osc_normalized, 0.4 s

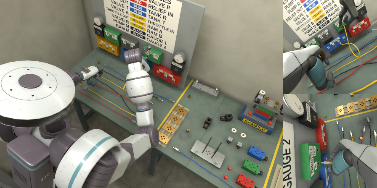R 809 92 1025, 71 54 -45, -8 -57 -82, 0, tips 23 44 153, 25 74 154, 9 56 78. L 577 298 925, 34 0 -94, -94 0 -34, 18, tips 25 -31 133, 25 -85 135, 9 -54 92. Base. Camera -71 -464 2067, 50 32 -80, 56 -83 2

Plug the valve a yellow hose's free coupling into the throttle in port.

[0.040, 0.001, -0.008, 0.000, 0.000, 0.000, 1.00, 0.000, 0.000, 0.000, 0.000, 0.000, 0.000, 0.000, 0.000, 0.000, 0.000, 0.000, 0.000, 0.000, 0.000, 0.000, 0.69, 0.000, 0.000, 0.000, 0.000, 0.000, 0.000, 0.000, 0.000, 0.000, 0.000, 0.000, 0.000]
